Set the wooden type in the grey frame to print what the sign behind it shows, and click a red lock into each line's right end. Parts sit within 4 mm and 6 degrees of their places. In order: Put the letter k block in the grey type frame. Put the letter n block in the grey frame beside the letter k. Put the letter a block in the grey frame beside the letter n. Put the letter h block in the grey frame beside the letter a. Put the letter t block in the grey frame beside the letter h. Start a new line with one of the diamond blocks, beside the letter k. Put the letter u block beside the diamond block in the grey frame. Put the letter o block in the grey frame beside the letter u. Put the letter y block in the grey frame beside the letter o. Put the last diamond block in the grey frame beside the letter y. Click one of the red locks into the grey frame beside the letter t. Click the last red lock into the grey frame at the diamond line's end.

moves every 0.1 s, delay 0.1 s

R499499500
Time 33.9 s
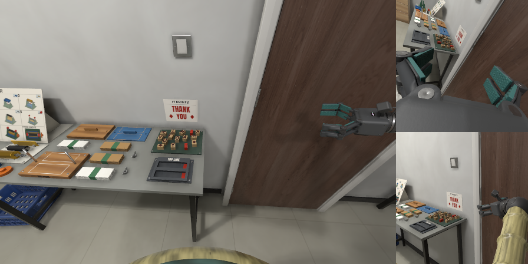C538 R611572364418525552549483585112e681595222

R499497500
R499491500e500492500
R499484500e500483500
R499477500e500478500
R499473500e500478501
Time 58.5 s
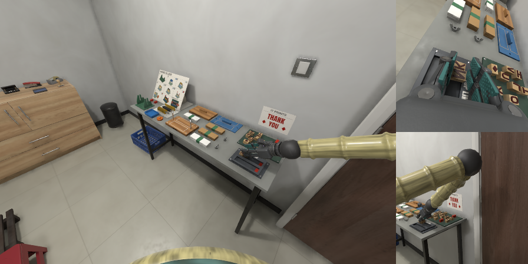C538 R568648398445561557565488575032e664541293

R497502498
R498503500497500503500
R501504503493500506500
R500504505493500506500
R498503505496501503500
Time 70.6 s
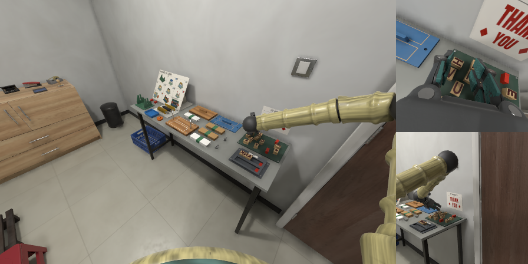C538 R589641443543562565583500445046e634540332

R506503518501513500500
R504504514501508500500
R504504510500504500500
R502505506
R500505502
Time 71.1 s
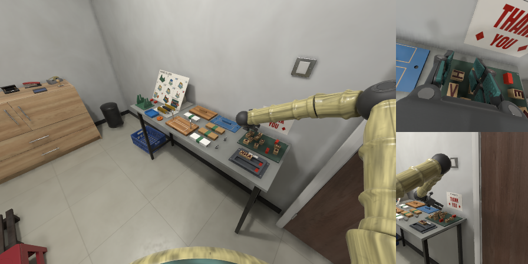C538 R593644452556562555570500429046e624544341

hold
hold
R500500499
hold
hold
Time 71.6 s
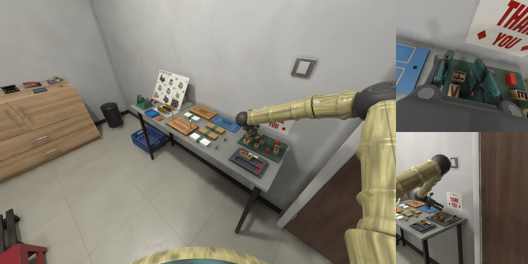C538 R593645453556562555570500429046e623545341

hold
R501502500500501499500
R503505500
R502510500500501500500
R501512499
R499509499
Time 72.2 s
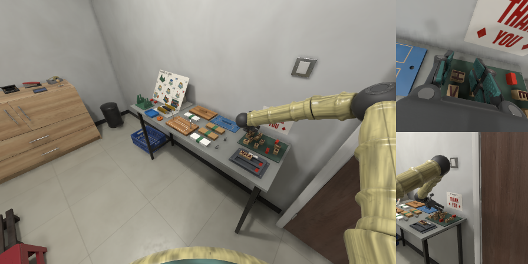C538 R594648453557562555569500428046e623546342

R499504500
hold
hold
R499499500500500500477
hold
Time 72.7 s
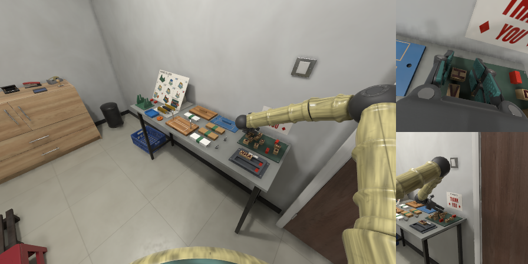C538 R594650453557562554569500428046e622547343

hold
hold
hold
hold
R500488499
R500477498500499500500
